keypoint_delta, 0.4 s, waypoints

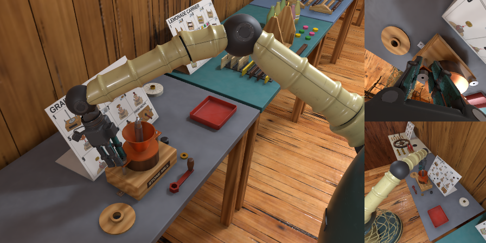R -212 760 742, 31 95 -5, 14 1 99, 26. Base. Camera 903, 0 63 77, 100 0 0

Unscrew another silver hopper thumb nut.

R516499452500500593460500532 B500500500
